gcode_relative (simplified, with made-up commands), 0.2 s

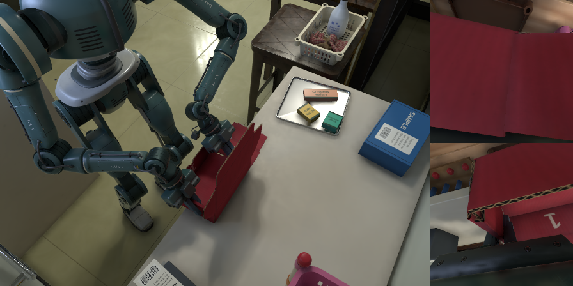R 501 -105 757, 59 9 -81, -14 99 1, 9. L 459 119 740, 70 9 -71, -12 99 0, 2. Base. Camera 866 -389 1734, -41 41 -81, 75 66 -4

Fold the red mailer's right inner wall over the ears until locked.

T1 G91 G1 X-0.9 Y0.1 Z-4.1 A0.0 B0.0 C0.0 S5.9
T2 G91 G1 X0.0 Y0.0 Z0.0 A0.0 B0.0 C0.0 S0.0
